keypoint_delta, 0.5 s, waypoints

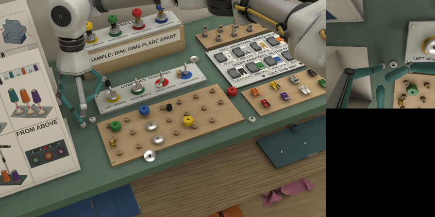R -282 714 706, -10 97 -22, 98 6 -17, 8, tips 0 0 200, 14 8 146, -14 8 146. Base. Camera 732, -6 70 71, 100 9 0

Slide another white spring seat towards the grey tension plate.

R500507500504500500495499501t500499500i500500500m500500500 B500500500
